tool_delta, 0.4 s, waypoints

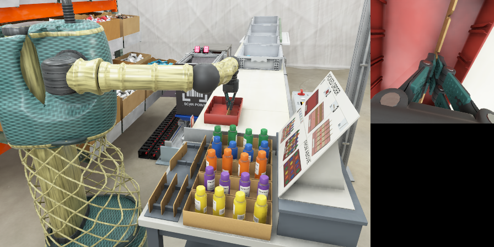R 232 575 1502, 0 100 0, 96 0 -26, 2. Base. Camera 631, -1 41 91, 100 2 0

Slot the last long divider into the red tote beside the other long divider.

R500500501500500500528 B500500500
